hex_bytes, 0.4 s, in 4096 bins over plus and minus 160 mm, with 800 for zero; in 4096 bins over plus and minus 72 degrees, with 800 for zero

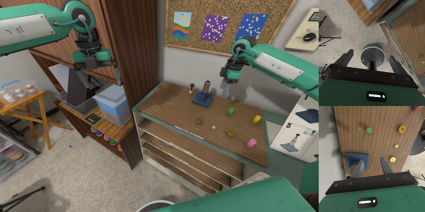R 337 341 496, 1 100 1, -25 1 -97, 50. L -223 238 396, 0 100 0, 98 0 20, 110. Base. Camera 1377, 0 68 74, 100 0 0

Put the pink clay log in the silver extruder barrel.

A63BB18F47FC80080E8AD800800800800800800000800800800
